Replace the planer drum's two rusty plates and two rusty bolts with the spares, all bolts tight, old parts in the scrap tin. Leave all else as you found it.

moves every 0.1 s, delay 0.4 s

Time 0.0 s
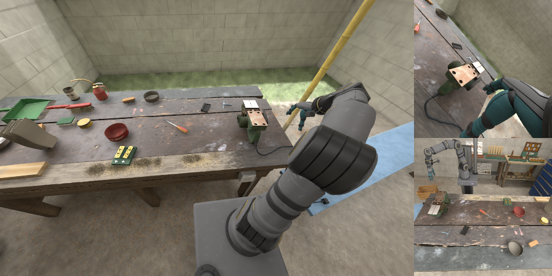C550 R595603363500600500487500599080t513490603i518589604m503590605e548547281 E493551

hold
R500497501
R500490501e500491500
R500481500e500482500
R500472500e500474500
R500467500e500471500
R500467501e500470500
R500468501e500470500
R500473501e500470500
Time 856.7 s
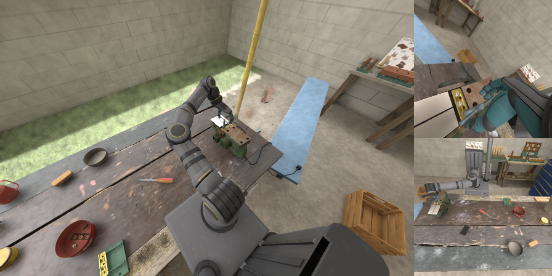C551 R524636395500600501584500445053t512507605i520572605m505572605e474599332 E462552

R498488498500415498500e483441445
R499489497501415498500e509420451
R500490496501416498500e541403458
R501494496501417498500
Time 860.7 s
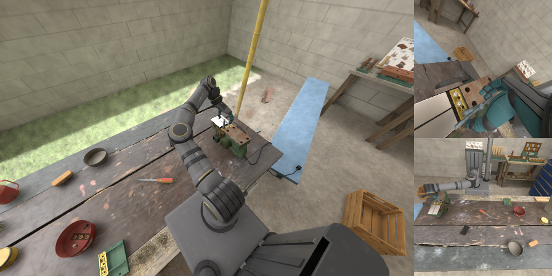C551 R524636395500600500581500442053t512507605i520572605m505572605e475600334 E462552

R499497501500451500500e461492465
R498494501500430500500
R497491499500420500500e457471445
R498489498500416499500e471455445
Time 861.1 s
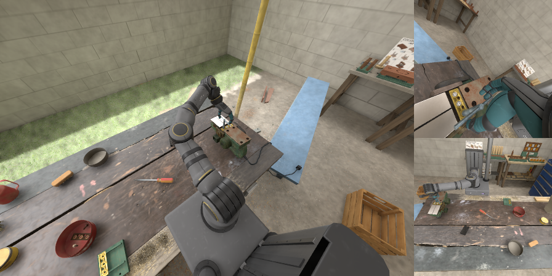C551 R524636395500600500582500443053t512507605i520572605m505572605e476600334 E462552

R498488498501415498500e492435448
R499489497501415498500e520413453
R500491496501417498500
R501495496501418498500
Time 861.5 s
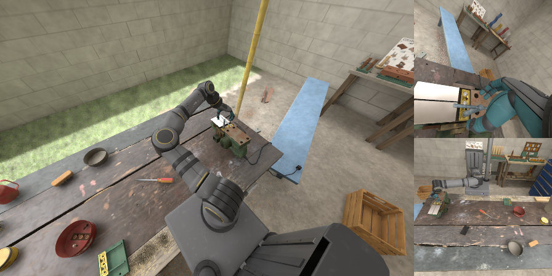C551 R524635395498600500600502507053t512507605i520572605m505572605e465595323 E462552

R501498496501419499500e608416481
R500497497502417499500e602446495
R500494499503416500500
R500492500504414501500
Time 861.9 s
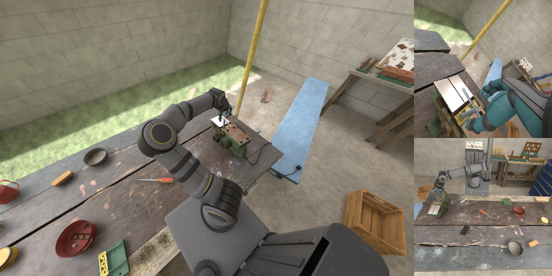C551 R523632395498600499558502581053t512507605i520572605m505572605e467573309 E462552

R501493501504413501500
R502496500502413502500e529531556
R503499499501415502500e526539558
R503504498499434502500
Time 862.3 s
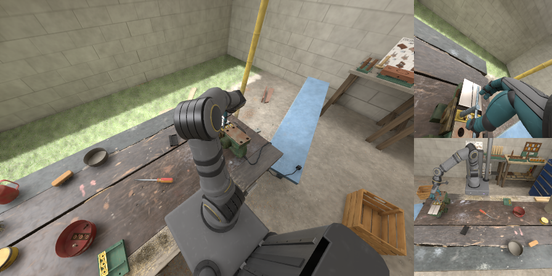C551 R523632393501600497477503597053t512507605i520572605m505572605e495552307 E462552

R502509497499458503500
R501515497
R500518498499494501500
R500515500500518500500
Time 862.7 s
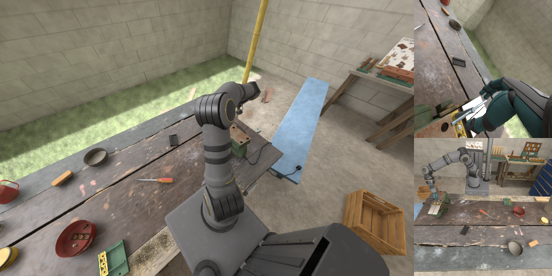C551 R523630394502600501410502543053t512507605i520572605m505572605e505558320 E462552

R498510501500544500500
R498504502500566500500e478468460
R498501501500578500500e474466450
R499500501500584501500
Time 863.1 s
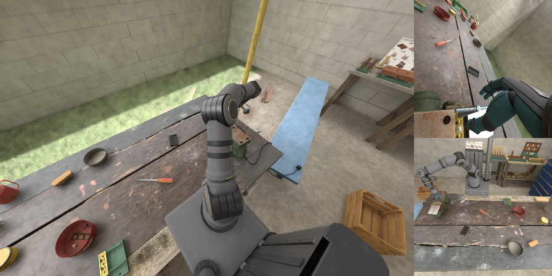C551 R524635393500600500402500520053t512507605i520572605m505572605e509565328 E462552

R499500500500586501500
R500501500500585501500e455492463
R500501501501582500500
R500499504502580499500
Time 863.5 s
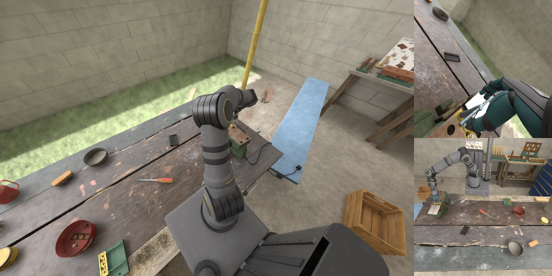C551 R523636394501600500433501574053t512507605i520572605m505572605e504558320 E462552

R500495506503578498500
R500492506503579497500
R500493505502581497500e434607525
R500496503501584497500e467597536
